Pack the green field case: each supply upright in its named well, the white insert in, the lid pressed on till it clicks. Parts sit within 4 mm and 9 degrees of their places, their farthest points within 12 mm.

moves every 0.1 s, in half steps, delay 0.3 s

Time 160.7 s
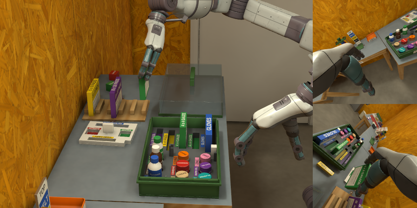C526 R492667663465594503495501400106t522493654i529618657m506621654e583637768 L566660504501600500600499504119t521514652i530370654m506370654e685656461

R583500429
R581502429498498500500e495484490
R579502429t498503500m500497501e493474483
R581506429500498502500
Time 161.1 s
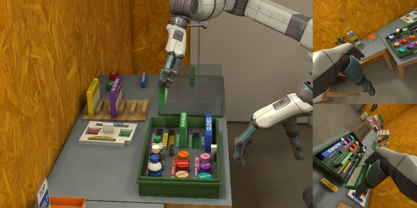C526 R509668648464593503496502400106t522493654i529618657m506621654e584633768 L566660504501600500600499504119t521514652i530370654m506370654e685656461

R577520433
R568542442
R543564463
R519576483e488524495
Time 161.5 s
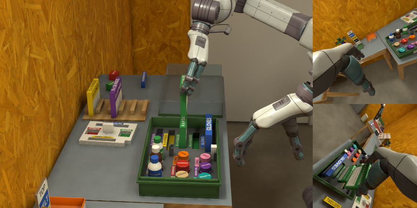C526 R527669632462593503496501400105t520494654i529618657m506621655e583629764 L566660504501600500600499504119t521514652i530370654m506370654e685657461

R504574498e494526502
R502560502e496528504
R502546500e496522502
R500532500t501502501
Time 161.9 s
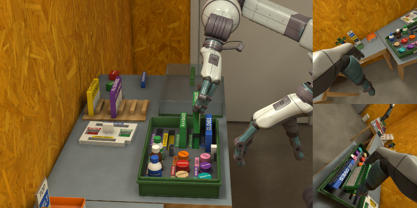C526 R535683625463593503497501400105t520494653i529618657m506621655e579631761 L565660503501600500600499504119t521514652i530370654m506370654e685656461

R500520500
R500512500
R500504500
R500502500
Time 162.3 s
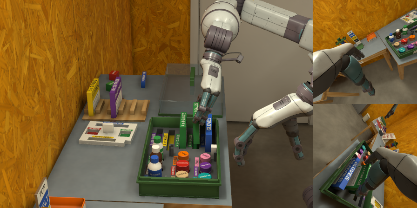C526 R535691626463593502497501400106t520493653i529618657m506621655e578635762 L566660504501600500600499504119t521514652i530370654m506370654e685656461

hold
hold
hold
R500506502500500504500
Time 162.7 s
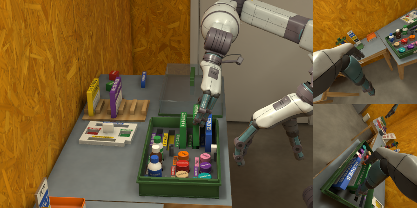C526 R535693626463593502497501400106t521493654i529618657m506621655e578636762 L566660504501600500600499504119t521514652i530370654m506370654e685656461

R502512502500498506500
R502516500
R500514500
R500512500
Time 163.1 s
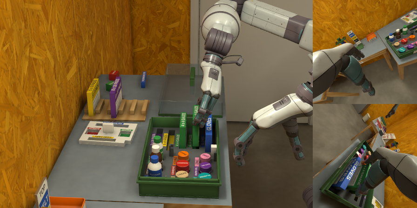C526 R535693626462592502497501400106t521493654i529618657m506621655e578637762 L566660503501600500600499504119t521514652i530370654m506370654e685656461

R500508500
hold
hold
hold
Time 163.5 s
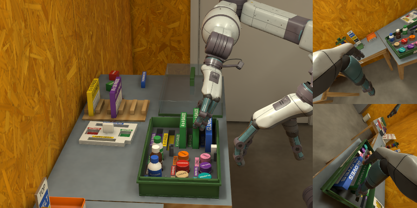C526 R535697626460592502497501400106t521493654i529618657m506621655e578639762 L565660503501600500600499504119t521514652i530370654m506370654e685656461

R500508500
R500516500t499502500i500504499m500498500
R500520500t500501500i500501500m500499500
R500516500t500499500m500501500
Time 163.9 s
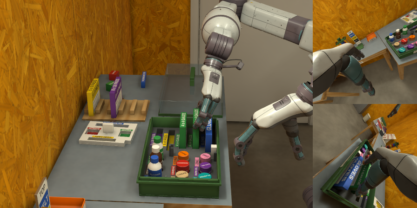C526 R535697626460592502498501400106t521493654i529618657m506621655e578639762 L566660504501600500600499504119t521514652i530370654m506370654e685656461

R502510500
R502502500t500499500i500501500m500501500
Rt500499500i500502500m500501500
Rt500498499m500502500
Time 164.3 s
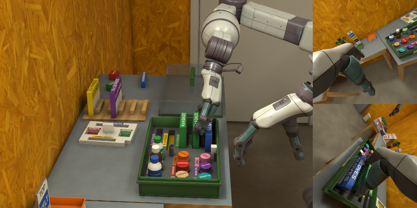C526 R535701626460592502498501400108t521492653i529619657m506622655e577641762 L565660504501600500600499504119t521514652i530370654m506370654e685656461

Rt500499500i500501500
Rt500499500i500502500m500503500
Rt500499500i500504499m500504500
R500498500t500498500i500505499e502490502
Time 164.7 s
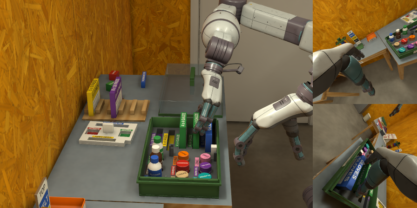C526 R535701626460592502498501400111t521490653i529620656m506624655e578641762 L566660504501600500600499504119t521514652i530370654m506370654e685656461

R498488502i500506499
R498474502500502500500
R489456509500506500500i500503499
R479442517498512498500t500505501i500501500m500499500
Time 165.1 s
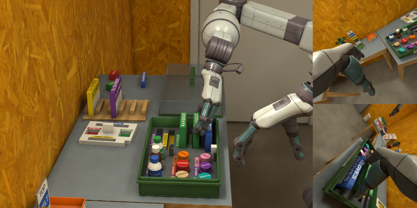C526 R535700626460592502498501400116t521489653i529624655m506628655e578640762 L566660504501600500600499504119t521514652i530370654m506370654e685656461

R462438533498522494500t500508501i500498500m500496500e517470511
R447442548499532492500t500511501i500493500m500492500e521470515
R438456556499538490500t500511500i500490500m500490500e517480513
R434474558499538490500t500511500i500490500m500489500e513488511
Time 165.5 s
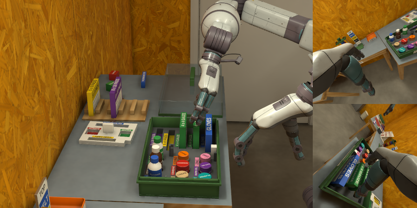C526 R532690629462592503491500400116t522491653i529626655m506627655e579637763 L566660503501600500600499504119t521514652i530370654m506370654e685656461

R434486558497538492500t500511500i500490500m500489500e513490511
R436492558496538494500t499511500i500490500m500489500
R436492558496538494500t500511500i501490500m500489500
R436498560496538494500t500510500i501490500m500489500
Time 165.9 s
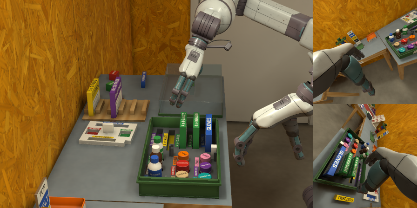C526 R520682639470595511468500405093t522503653i529616655m506617655e583632766 L566660504501600500600499504119t521514652i530370654m506370654e685656461

R436500560496538494500t500509500i500490500m500489500
R436500558494536494500t500508500i500490500m500489500e504496502
R436500558494536494500t500508500i500489500m500489500
R436498558494538496500t500509500i500489500m500489500
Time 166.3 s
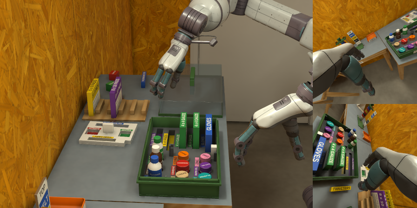C526 R505681654480597515440500420064t522517653i530602655m506602655e585632768 L566660503501600500600499504119t521514652i530370654m506370654e685656461

R436498560494538496500t500509500i500489500m500489500
R438500560494538496500t500509500i500493500m500494500
R438500560492538497500t500503500i500495500m500495500e496498496
R436500558492536499500i500498499m500499499e496498496
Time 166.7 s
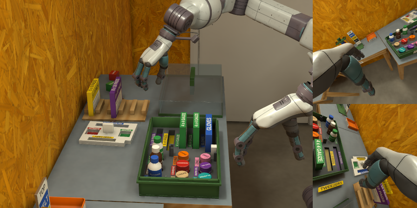C526 R492681666490598514420500440040t521527654i530588655m506588655e585632768 L566660503501600500600499504119t521514652i530370654m506370654e685656461

R436498560492536499500t500503499i500496499m500497499e494498494
R438502560492538497500t500502500i500499500m500499500
R438502560492538499500t500502500
R438506560494536500500
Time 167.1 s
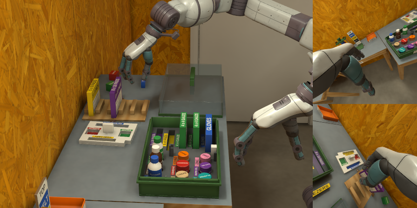C526 R478681679496599510407500464029t521532654i530582655m506582654e584633768 L566660504501600500600499504119t521514652i530370654m506370654e685656461

R444510554494534502500
R451512547494530502500e487504487
R461516537496524502500e489504489
R470520528496518502500e492506493
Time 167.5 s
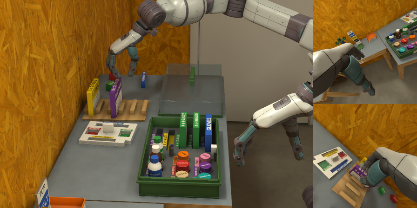C526 R465682692500600504400501491026t522534653i530581655m506581655e582634765 L566660504501600500600499504119t521514652i530370654m506370654e685656461

R483522517498510502500
R493522508
R498514500
R500506498
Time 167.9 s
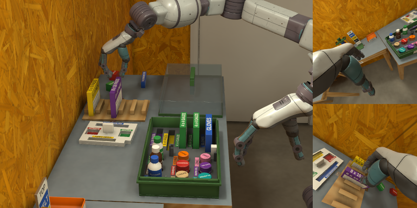C526 R457685699501600500400501508026t522534653i530581655m506581655e580635763 L566660503501600500600499504119t521514652i530370654m506370654e685656461

R500502498500502500500
R500500500
hold
hold
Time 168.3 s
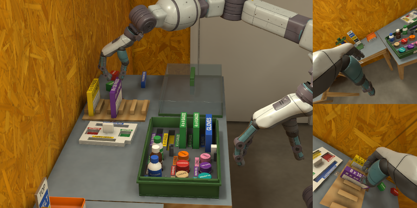C526 R457688699500600500400500509026t522534653i530581655m506581655e579636763 L566660504501600500600499504119t521514652i530370654m506370654e685656461

R500514500
R500528498
R500538500
R500538500t500502500i500497500m500498500
R500532500t500505500i500494500m500494500e498508502
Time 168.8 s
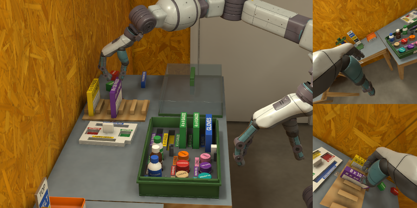C526 R457688699500600500400500510026t522534653i530581655m506581655e579637763 L566660504501600500600499504119t521514652i530370654m506370654e685656461

R500520500t500505500i500494500
Rt500505500i500493500m500494500
R502504500t500501500i500498500m500499500
Rt500504499i500497499m500499499
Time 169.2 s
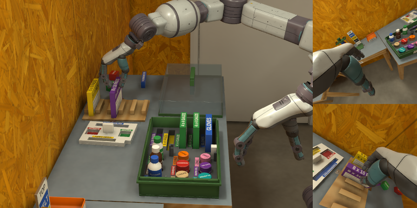C526 R457697699500600500400500510022t522536653i530579655m506579655e579640763 L565660504501600500600499504119t521514652i530370654m506370654e685656461

Rt500507498i500496498m500499499
hold
Rt500507498i500495498m500497499
hold
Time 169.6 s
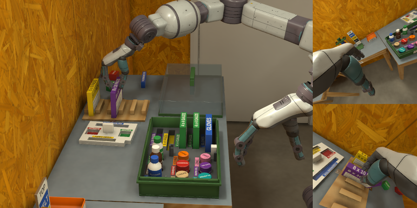C526 R457698699500600500400500509017t522538654i530575655m506576655e579640764 L566660504501600500600499504119t521514652i530370654m506370654e685656461

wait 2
R500500500
R500496500
R498490500
R498480500
R500470500
R500472498
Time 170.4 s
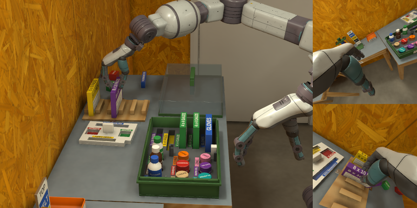C526 R457697699500600500400500509016t521539653i530575654m506575655e579640764 L566660504501600500600499504119t521514652i530370654m506370654e685656461

R500480498
R500492500
hold
hold
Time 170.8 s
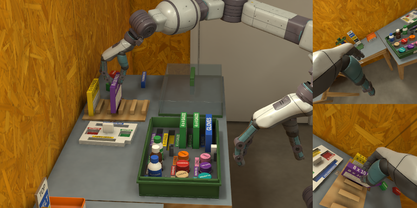C526 R457692699500600500400500509016t521539653i530575654m506575655e579639763 L566660504501600500600499504119t521514652i530370654m506370654e685656461

hold
R505496492
R511492483e498488496
R518484465502500500500e500480494
R527478452
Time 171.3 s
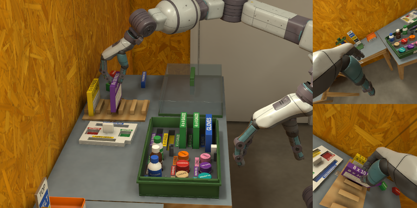C526 R457692699500600500400500509016t521539653i530575654m506575655e579638763 L566660504501600500600499504119t521514652i530370654m506370654e685656461

R537472432
R545468421
R548466415500500498500e490470477
R548466415e488468473
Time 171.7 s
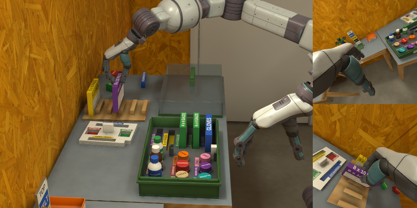C526 R460689693500600501400500509016t521539653i530575654m506575655e579635762 L566660504501600500600499504119t521514652i530370654m506370654e685656461

R548468413e486472471
R548472413500500498500e484476469
R548474413e482474465
R550482413e482474463
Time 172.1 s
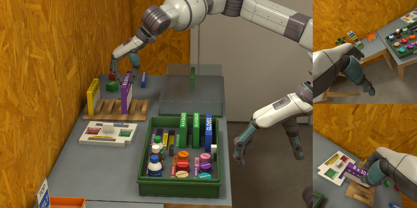C526 R471682675500600501400500510016t521539653i530575654m506576655e577630758 L566660504501600500600499504119t521514652i530370654m506370654e685656461

R550486411500500498500e479476456
R550488411t501507498e477478452
R550498411500500496500e477482452
R550510413e475488450
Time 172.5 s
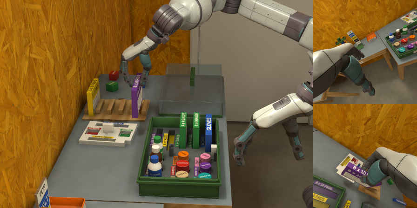C526 R481677657500600501400500510016t521539653i530575654m506576655e573625751 L566660504501600500600499504119t521514652i530370654m506370654e685656461

R543526423e477498456
R534540440e478506462
R523548461e484514477
R514546477e487520487
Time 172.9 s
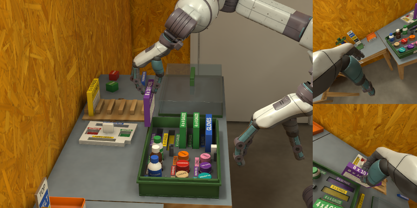C526 R492676638502600501401502510016t522539653i530575654m506575655e568621740 L566660503501600500600499504119t521514652i530370654m506370654e685656461

R507540492e492520497
R502530496e496514502
R500520500e498506500
R500512500
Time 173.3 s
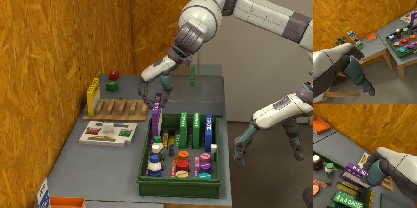C526 R498686628502600501401502510016t522539653i530575654m506575655e564623734 L566660503501600500600499504119t521514652i530370654m506370654e685656461

R500504500
R500502500
hold
hold
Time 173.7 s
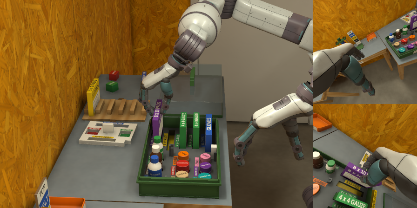C526 R498691628502600501401502510016t522539653i530575654m506575655e564625734 L565660504501600500600499504119t521514652i530370654m506370654e685656461

hold
R500504498500498500500
R500510498502498502500
R500514500
R500514500
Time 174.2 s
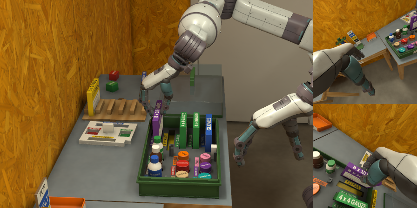C526 R498691628502600501400502510016t522539653i530575654m506575655e564625734 L566660504501600500600499504119t521514652i530370654m506370654e685656461

R500512500
R500508500
R500504500
hold
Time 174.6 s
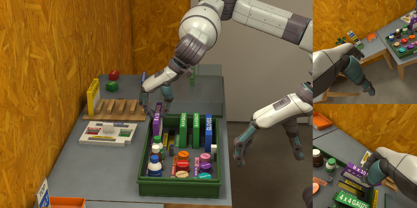C526 R498694628501600502400501509016t522539653i530575654m506575655e563627734 L566660503501600500600499504119t521514652i530370654m506370654e685656461

hold
R500508500
R500516500t501505499i500497499
R500518500t500502500i500499500m500499500
R500514500t500499500i500501500m500501500
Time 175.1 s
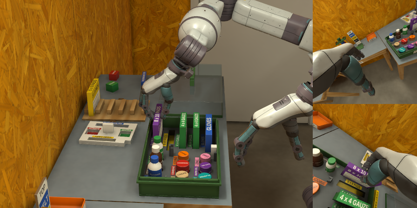C526 R498695628501600502400501509016t522539653i530575654m506575655e563627734 L566660504501600500600499504119t521514652i530370654m506370654e685656461

R502508500
Rt500499500i500501500m500501500
Rt500499500i500501500m500501500
Rt500497500i500503500m500503500
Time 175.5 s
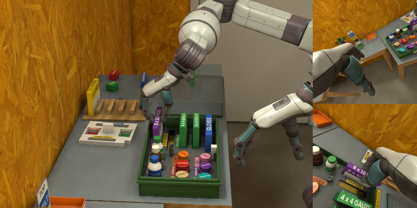C526 R498698628502600502400501509017t522538653i530576655m506576655e562629734 L565660504501600500600499504119t521514652i530370654m506370654e685656461

Rt500495500i500506500m500506500
Rt500496500
Rt500498500
R500498500
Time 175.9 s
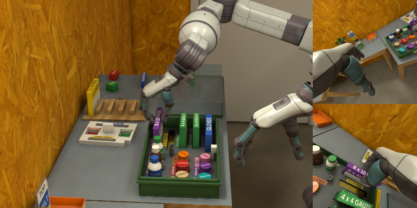C526 R498698628501600502400501509021t521536653i530577655m506578655e562629734 L566660504501600500600499504119t521514652i530370654m506370654e685656461

R498488500
R496474504500496500500t500499500i500502500m500501500e506484502
R489458513502492500500t500496500i500505500m500505500e511478511
R478446525504486500500t500492500i500508500m500508500e517478521
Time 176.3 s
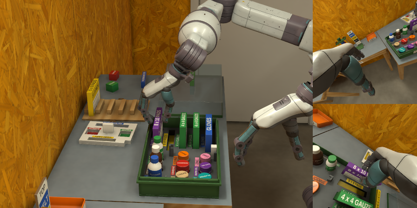C526 R498698628501600502400501509029t521533653i530582655m506583655e562629734 L566660504501600500600499504119t521514652i530370654m506370654e685656461

R465450542506474498500t500490500i500510500m500511500e520484529
R454460553508466499500t500489500i500511500m500511500
R450472559508464503500t500488500i500511500m500511500
R450484559508464503500t500488500i500511500m500511500
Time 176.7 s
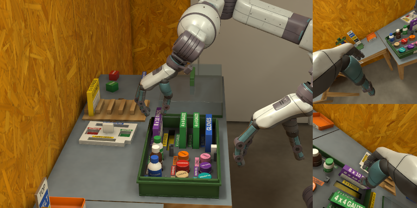C526 R496690630501600504400501503037t521529653i530587655m506587655e564626736 L566660503501600500600499504119t521514652i530370654m506370654e685656461

R452492559508464503500t500488500i500511500m500511500
R452496559510464505500t500488500i499512500m500511500e516510531
R452498559508464505500t500488500i499511500m500511500
R452500557508464505500t500489500i500511500m500511500
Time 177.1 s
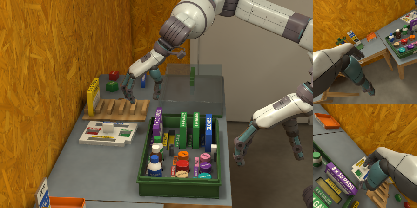C526 R487684641499600509402501480061t521517653i530599655m506599655e569626745 L566660504501600500600499504119t521514652i530370654m506370654e685656461

R452504559508466505500t500489500i500511500m500512500
R452502559508464507500t500489500i500511500m500512500
R452500559508464507500t500489499i500510499m500511500e509518519
R454500559506464506500t501490497i500509497m500511498e507520517
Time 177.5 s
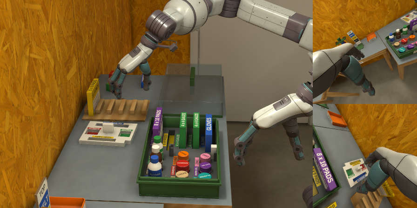C526 R475683655493598516412501452093t521501653i530615655m506615655e572630751 L566660503501600500600499504119t521514652i530370654m506370654e685656461

R454500559505464508500t500489495i500510495m500511496e505524514
R452502561505464508500t500488494i500515493m500511494
R452504561505464508500t500489494i500515492m500511493
R452500559505464508500i500513493
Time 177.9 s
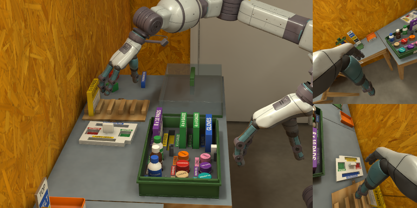C526 R464683668484597518428501430119t521487652i530629654m506629655e573635755 L566660504501600500600499504119t521514652i530370654m506370654e685656461

R454502561505464508500t499496497i500510493
R452504561505464508500t500499498e489524487
R452506561505464510500
R452508559503466510500i500499499
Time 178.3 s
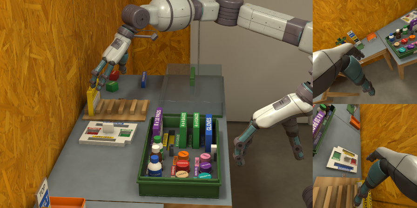C526 R453683681474595515450500414119t521474646i529639650m506642647e573642756 L565660504501600500600499504119t521514652i530370654m506370654e685657461

R456512555503468508500
R461514547503472508500
R469520538502478506500
R478522529502484504500
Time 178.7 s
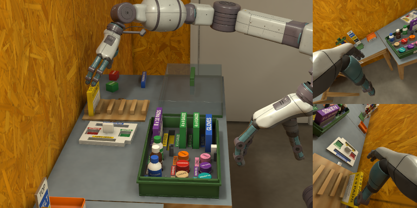C526 R443684693464593509474500403119t521473644i530646644m506644646e569648753 L566660504501600500600499504119t521514652i530370654m506370654e685656461

R489522515502492502500
R496516506502498502500
R498510502
R500506502
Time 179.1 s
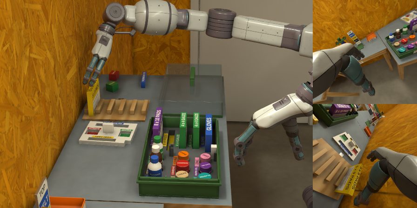C526 R435688701459591503492499400119t521473644i530643645m506644646e564652745 L566660504501600500600499504119t521514652i530370654m506370654e685656461

hold
hold
R500502500
R502514500e500500504
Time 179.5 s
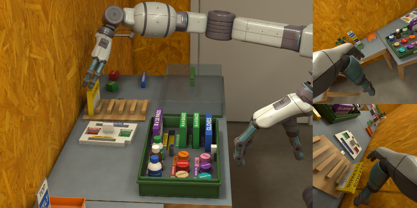C526 R435691702458591503493500400119t521473644i530643645m506644646e564654745 L566660504501600500600499504119t521514652i530370654m506370654e685656461

R502530500e502508506
R500540502e504516506
R500542502t500502501i500498501m500498501
R500534500t500505503i500495503m500495503
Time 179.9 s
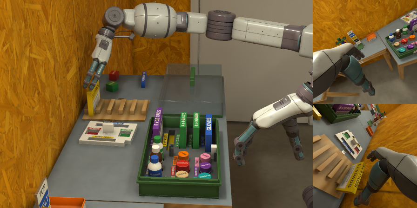C526 R435693702458591503493500400119t521473644i530643645m506644646e564654746 L566660503501600500600499504119t521514652i530370654m506370654e685656461

R500522500
R500512500i500496503m500495503
Ri500497503m500496503
Ri500496503m500496503
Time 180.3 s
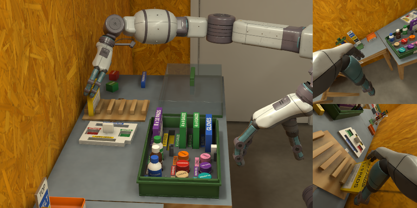C526 R435701702458591503493500400119t521476646i530640647m506641648e565657747 L565660504501600500600499504119t521514652i530370654m506370654e685656461

Rt500496498i500494504m500501500
R500500500t500497498m500499500
Rt500504501i500497501m500498500
Rt500507503i500496501m500496501
